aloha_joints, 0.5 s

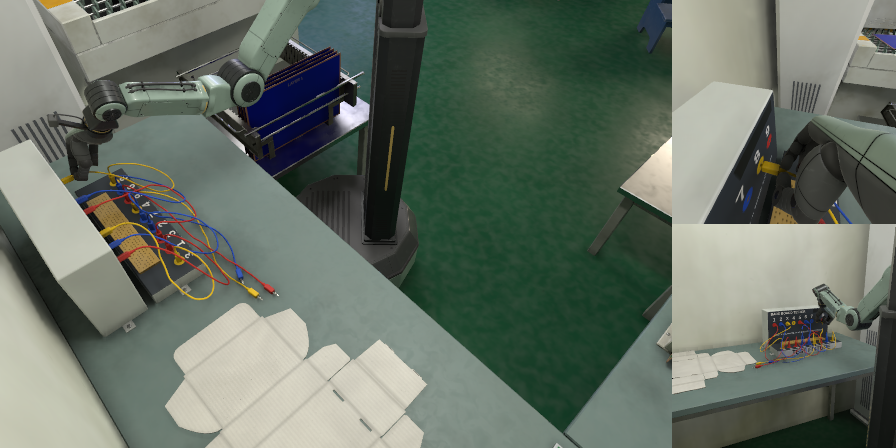R joints -41 39 74 -25 -90 101, 688 430 905, 24 48 -85, 60 -76 -26, 0, tips 22 43 130, 24 66 132, 8 53 85, -13 49 75. Torso joints 595. Base. Camera 28 1259 1761, 1 -63 -78, -100 -2 0
[-0.716, 0.689, 1.293, -0.432, -1.564, 1.755, 0.00, 0.022, 0.043, 0.130, 0.024, 0.066, 0.132, 0.008, 0.053, 0.085, -0.013, 0.049, 0.075, 0.595, 0.000, 0.000, 0.000]

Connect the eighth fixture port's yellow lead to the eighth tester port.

[-0.718, 0.752, 1.164, -0.434, -1.509, 1.782, 0.00, 0.027, 0.074, 0.109, 0.031, 0.038, 0.109, 0.008, 0.053, 0.078, -0.013, 0.050, 0.070, 0.595, 0.000, 0.000, 0.000]
